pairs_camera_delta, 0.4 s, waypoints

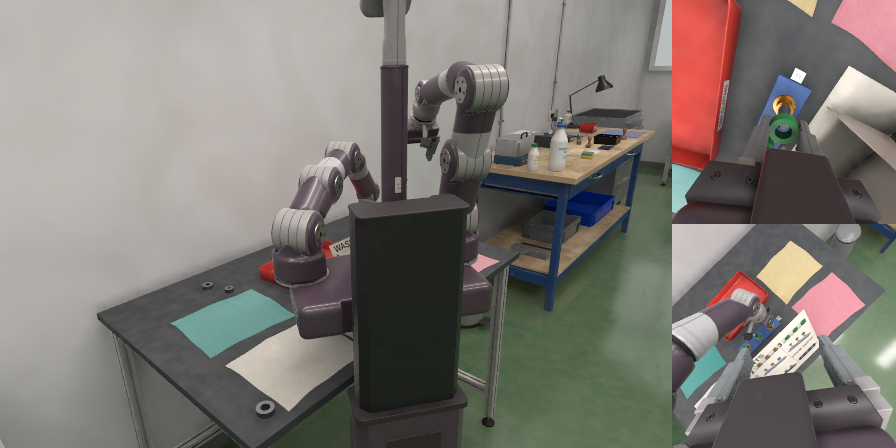R 224 -199 1376, -8 62 78, 98 -10 17, 94. L 114 104 1622, 3 94 35, 88 14 -46, 38. Base. Camera 761, -4 -94 -34

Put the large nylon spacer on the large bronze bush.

R: position x=+0 y=+0 z=+0 | L: position x=+0 y=+9 z=+3 grip=-5 | base forward=+0 left=+0 turn_left=+0.0
